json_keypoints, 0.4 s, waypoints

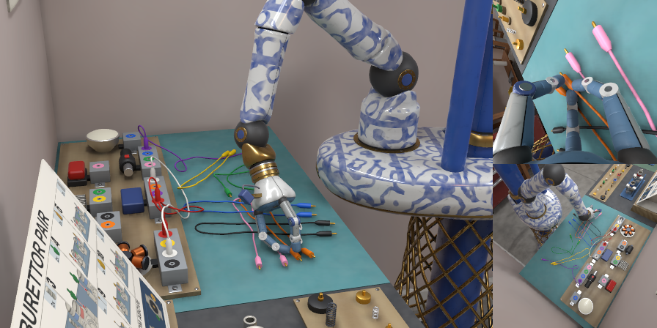R 302 348 829, -34 58 -74, 36 -65 -67, 13, tips 0 -26 146, 8 -1 142, -9 0 142. Base. Camera 351 1390 1476, 4 -91 -41, -100 -4 1
{"arm": {"points": [342.1, 278.5, 918.5, 295.9, 358.7, 840.2, 307.9, 337.0, 818.0], "thumb": [0.0, -26.5, 146.4], "index": [8.0, -1.2, 141.7], "middle": [-9.3, -0.4, 141.9]}, "base": [0.0, 0.0, 0.000]}

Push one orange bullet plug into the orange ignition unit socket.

{"arm": {"points": [353.2, 268.7, 958.5, 313.8, 343.6, 872.8, 322.4, 330.8, 860.1], "thumb": [0.0, -26.7, 146.4], "index": [-5.7, -2.9, 134.6], "middle": [0.9, 1.3, 137.6]}, "base": [0.4, 0.1, 0.000]}
